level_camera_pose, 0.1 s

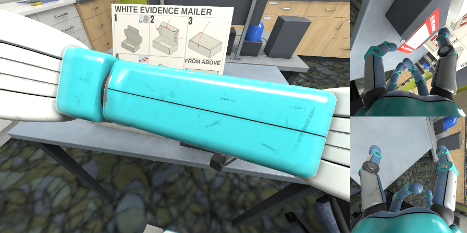R 369 170 205, 3 64 77, 97 -21 14, 126, tips 0 -74 123, 72 0 123, 0 73 123, 17 0 79. L 145 237 207, 8 70 71, -98 -7 18, 86, tips 0 76 122, 40 0 123, 0 -23 123, 7 0 111. Base. Head 14 46. Camera 352, 0 72 70, 100 0 0
R592542301503564577597479514126t500500500i500500500m500500500r500500500 L536559302508570571402493518086t500500500i500500500m500500500r500500500 B500500500 E500500

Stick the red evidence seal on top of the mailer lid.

Ri499500500 L536561303508570571402493518086i501500501m500500499
